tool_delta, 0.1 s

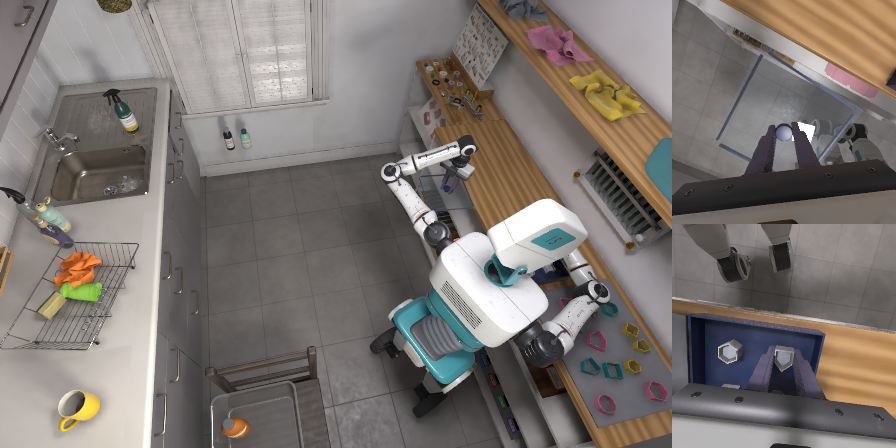R 849 1384 793, 0 100 0, -21 0 98, 32. L 532 1240 1030, 0 100 -1, 73 0 -68, 29. Base. Camera 1408, 3 83 56, 100 -4 0

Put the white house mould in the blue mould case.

R500500500501501500517 L500500499500500500490 B500500500
